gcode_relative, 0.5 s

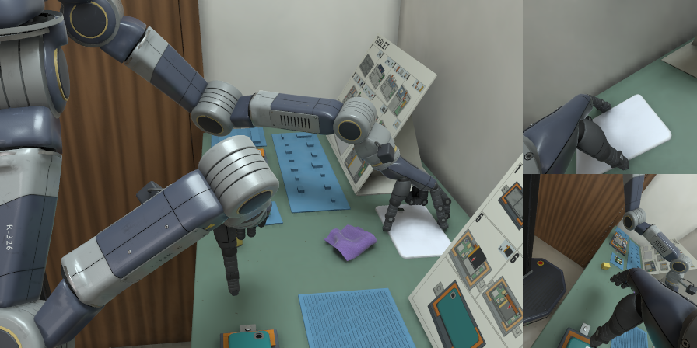R 318 -186 115, 0 9 -100, 3 100 9, 96, tips 15 -12 123, 21 106 124, 4 106 125, -13 107 122, -28 104 102. L 669 30 16, 1 -16 -99, -100 -1 -1, 94, tips 15 8 124, 24 -101 126, 7 -102 125, -10 -40 66, -21 -39 60. Base. Camera 324 -816 559, 5 90 -44, 100 -7 -3

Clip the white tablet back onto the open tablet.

T2 G91 G1 X0.0 Y0.0 Z0.0 A0.0 B0.0 C0.0 S83.2
T2 M100 (thumb) 0.1 -5.5 0.7
T2 M100 (index) -0.1 2.2 -0.3
T2 M100 (middle) 0.1 1.9 -0.3
